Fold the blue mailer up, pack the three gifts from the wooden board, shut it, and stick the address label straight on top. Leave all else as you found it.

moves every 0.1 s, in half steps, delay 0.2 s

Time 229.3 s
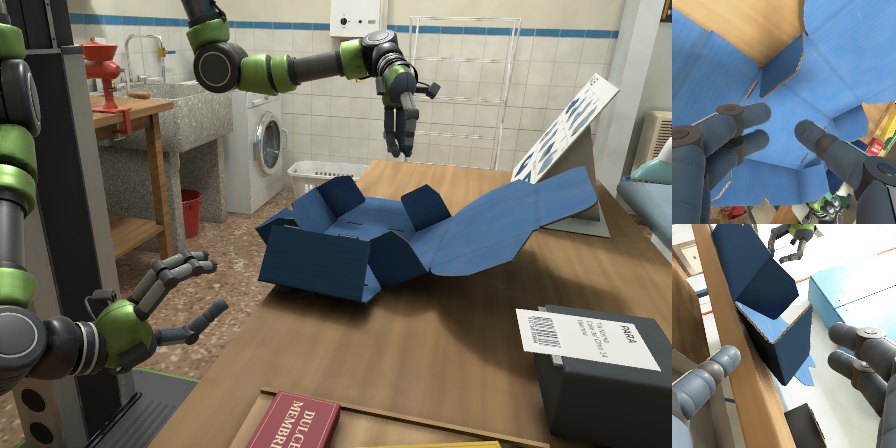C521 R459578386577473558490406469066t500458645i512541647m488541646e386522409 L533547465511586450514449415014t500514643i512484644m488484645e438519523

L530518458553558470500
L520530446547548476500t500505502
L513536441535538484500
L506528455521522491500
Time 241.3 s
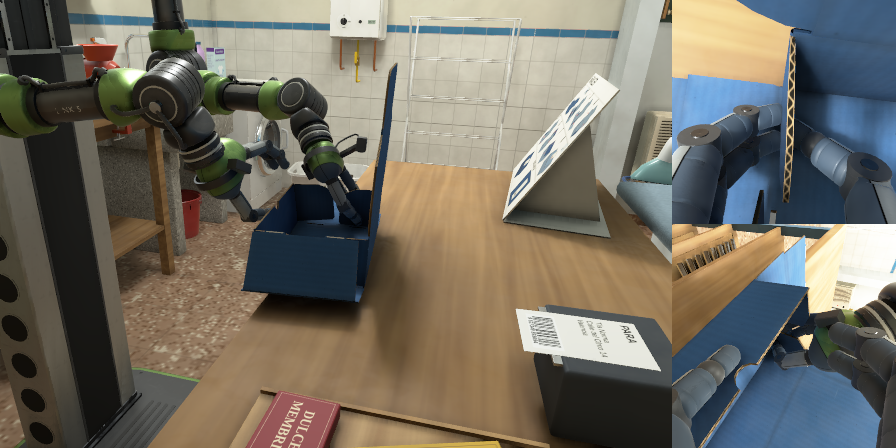C521 R474560440556546569510414550066t500458646i512541647m488541646e360521424 L510578457551586493487500401000t500507644i512493645m488493646e412523525

L493514501499500487500
L493514501499500487500
L493514501497502486500
L493514501498502488500
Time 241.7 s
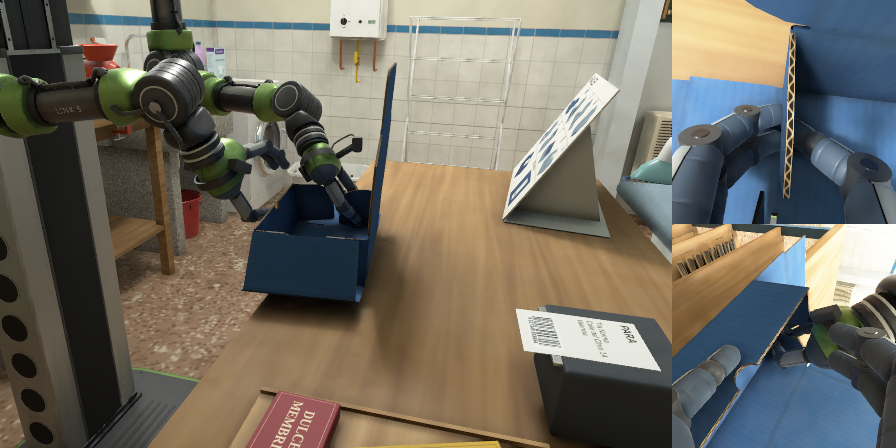C521 R474560440556546569510414550066t500458646i512541647m488541646e360521424 L510578457557582493487501401000t500507644i512493646m488494646e410523526

Rt500501499
hold
hold
L493514501499500497500
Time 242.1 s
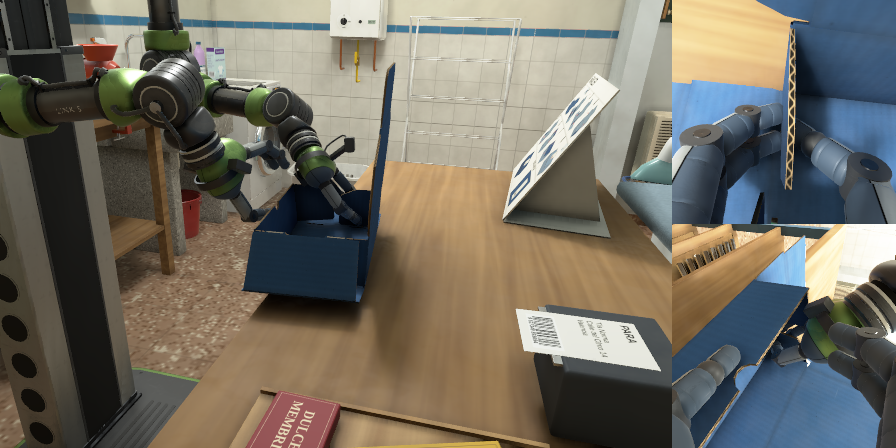C521 R474560440556546569510414550066t500458646i512541647m488541646e360521424 L510578457563577492487501401000t500507645i512493646m488494645e407523528

L493514501499500493500t500479489i500518490m500520489
L490516503498500488500
L490516503498500488500
Rt500502501
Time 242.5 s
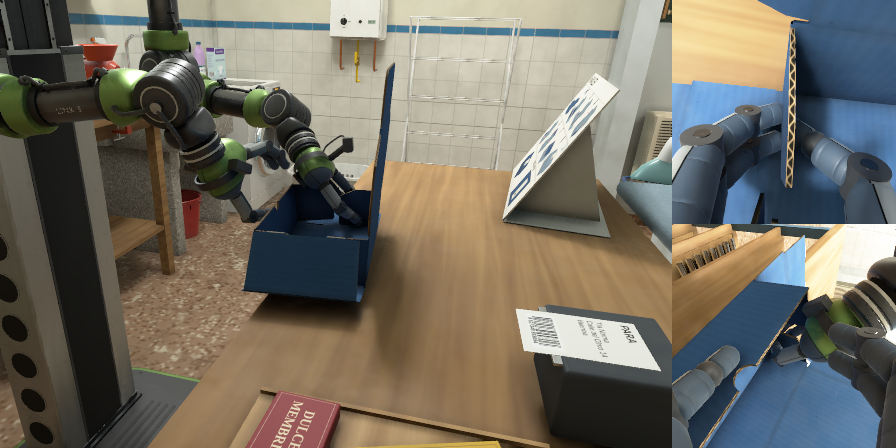C521 R474560440556546569510414550066t500457645i512541647m488541646e360521424 L510578457565575492487501401000t500508645i512493646m488494645e407523529

hold
hold
hold
L493516501499502497500t500479488i500518490m500519491
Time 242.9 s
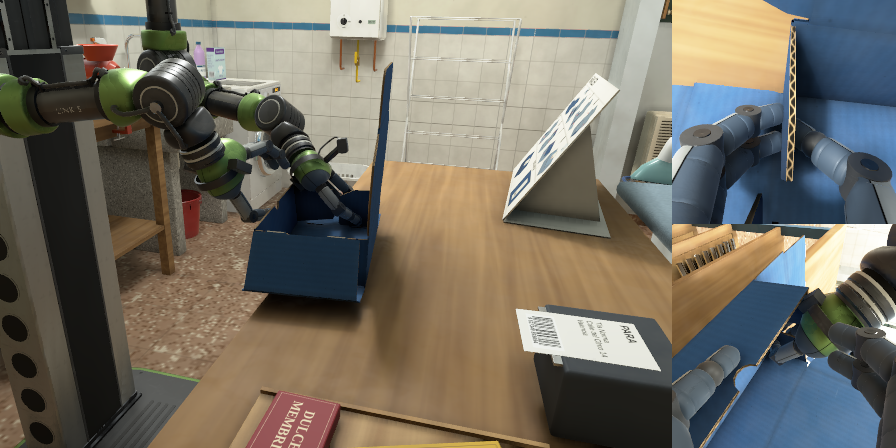C521 R474560440556546569510414550066t500458646i512541647m488541646e360521424 L510578457570571491487501401000t500508645i512493646m488494645e405523530

L491518501500502496500
L491518501499500493500
L491520501498500495500t500477486m500517492
hold
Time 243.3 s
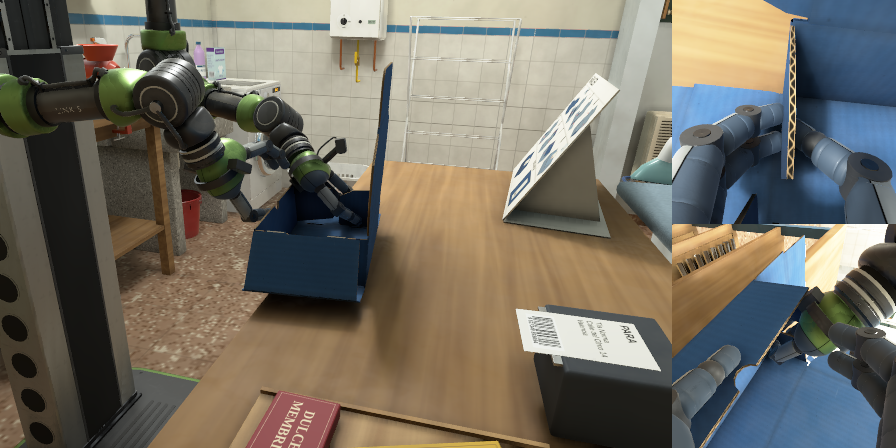C521 R474560440556546569510414550066t500458646i512541647m488541646e360521424 L510578457571569491487501401000t500508645i512493646m488494645e405523530

hold
hold
Rt500501499 L491518501501502498500
L491520501500502496500
L491520501500500496500
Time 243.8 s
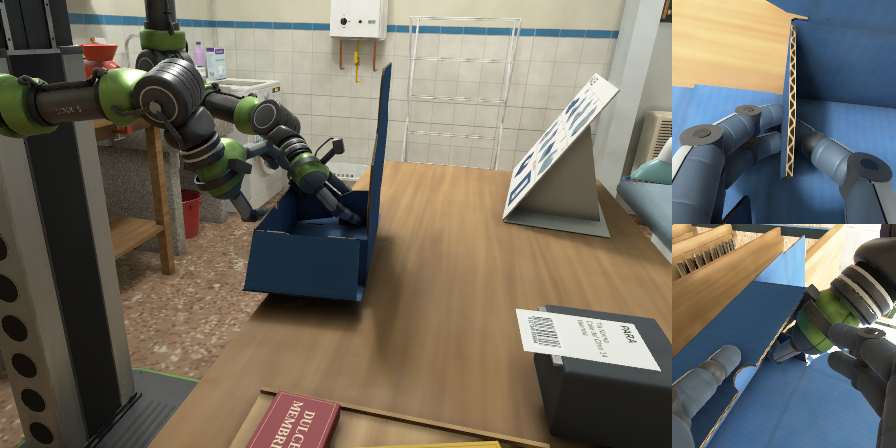C521 R474560440556546569510414550066t500458646i512541647m488541646e360521424 L510578457573567491487500401000t500507645i512493646m488494644e404523531

L491520501498500495500
L491520501
hold
hold
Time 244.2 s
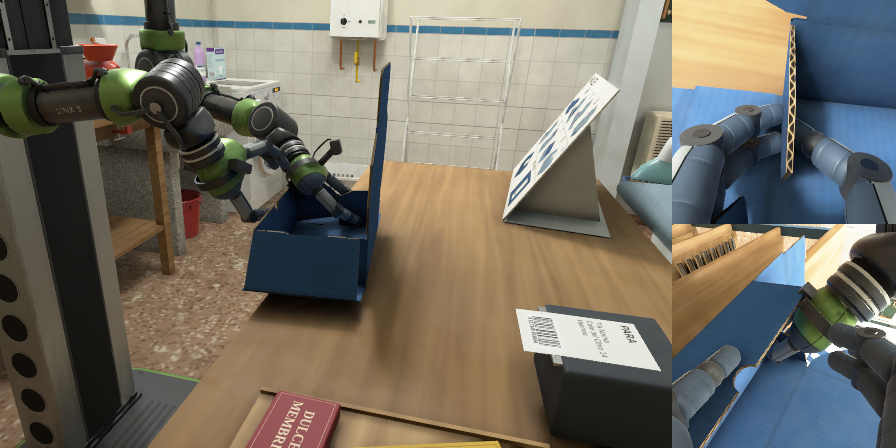C521 R474560440556546569510414550066t500458645i512541647m488541646e360521424 L510579457576565491487501401000t500508645i512493646m488494644e403523531

Rt500501501
hold
L491520501500502504500
L494518500501502509500
L494518500500500515500
L496516500501500518500
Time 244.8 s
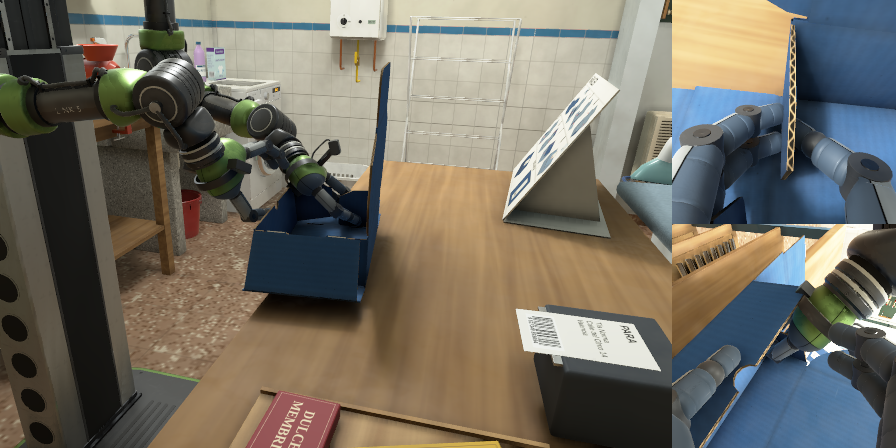C521 R474560440556546569510414550066t500458646i512541647m488541646e360521424 L510579457576564490487501401000t500508645i512493646m488494644e403523532

L496516500502500520500
L496516500502502520500
L497514501502502520500
L496516500502500516500
